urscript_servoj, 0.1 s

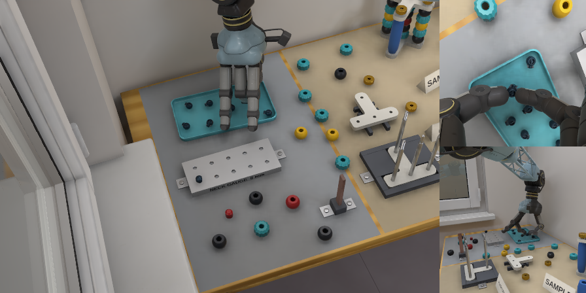R joints 5 73 59 66 -54 82 -103, 796 290 813, -20 -9 -98, -88 46 14, 8, tips 0 -18 158, 30 113 166, 0 13 160, -30 113 166. Torso joints 448. Base. Camera -47 462 1715, 62 -6 -78, -19 -98 -8
servoj([0.0881, 1.2656, 1.0251, 1.1570, -0.9433, 1.4276, -1.8038])
rq_move(242)
set_thumb([0.000, -0.018, 0.158])
set_index([0.030, 0.113, 0.166])
set_middle([0.000, 0.013, 0.160])
set_ring([-0.030, 0.113, 0.166])
set_torso([0.448])
set_base([0.000, 0.000, 0.0000])

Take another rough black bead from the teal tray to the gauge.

servoj([0.1125, 1.2495, 1.0287, 1.2015, -0.9245, 1.3889, -1.7299])
rq_move(255)
set_thumb([0.000, -0.016, 0.157])
set_index([0.030, 0.118, 0.163])
set_middle([0.000, 0.010, 0.159])
set_ring([-0.030, 0.118, 0.163])
